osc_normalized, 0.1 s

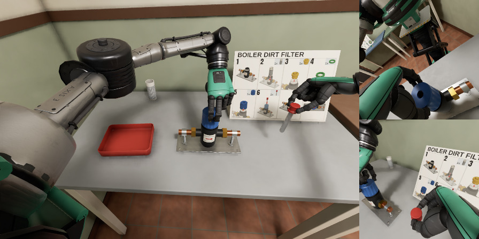R 626 -99 193, -39 46 -80, 77 64 0, 10, tips 15 29 124, 15 64 125, 7 45 62, -10 43 56, -22 42 51. L 519 140 170, 1 -1 -100, 89 46 0, 53, tips 15 -12 124, 24 -81 125, 6 -80 125, -10 -40 63, -21 -40 56. Base. Head 27 38. Camera 114 39 506, 65 36 -67, 46 -89 -4

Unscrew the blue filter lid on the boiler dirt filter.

[0.000, 0.000, 0.000, 0.000, 0.000, 0.000, 1.00, 0.000, 0.000, 0.000, 0.000, 0.000, 0.000, 0.000, 0.000, 0.000, 0.000, 0.000, 0.000, 0.000, 0.000, 0.000, 0.001, 0.003, 0.001, 0.000, 0.006, 0.296, 0.21, 0.000, 0.000, 0.000, 0.000, 0.000, 0.000, 0.001, 0.001, -0.006, 0.000, 0.000, -0.008, 0.000, 0.000, 0.000, 0.000, 0.000, 0.000, 0.000, 0.000]
